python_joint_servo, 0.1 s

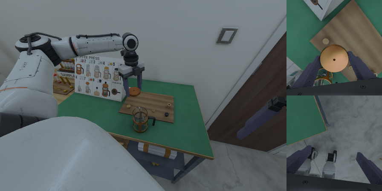R joints 115 34 -93 101 -67 97 -112, 422 -127 235, 0 0 -100, 0 -100 0, 128. L joints 125 71 -119 103 101 -91 114, 427 399 149, 1 1 -100, 100 -9 1, 76. Torso joints 365. Base. Head 42 40. Camera 133 57 492, 57 51 -64, 67 -74 0
right.servo_j([2.009, 0.587, -1.625, 1.762, -1.174, 1.686, -1.953])
right.gripper.move(0.128)
left.servo_j([2.174, 1.231, -2.082, 1.794, 1.761, -1.585, 1.991])
left.gripper.move(0.076)
torso.move(0.365)
base.move(0.000, 0.000, 0.000)
head.move(0.736, 0.699)

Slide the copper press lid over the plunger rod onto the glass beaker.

right.servo_j([2.009, 0.588, -1.625, 1.763, -1.175, 1.686, -1.953])
left.servo_j([2.219, 1.249, -2.037, 1.945, 1.807, -1.642, 2.134])
left.gripper.move(0.070)
head.move(0.733, 0.700)
